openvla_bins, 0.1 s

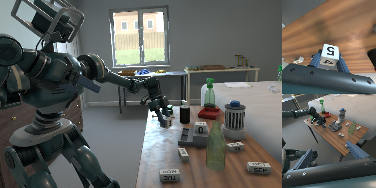R -167 -16 568, 61 39 69, 75 0 -66, 110. L 125 139 973, 36 93 -8, 65 -19 74, 44. Base. Camera 401, -5 -98 -20

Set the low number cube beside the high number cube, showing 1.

128 128 128 128 128 128 255 142 122 131 131 146 130 80 128 128 128
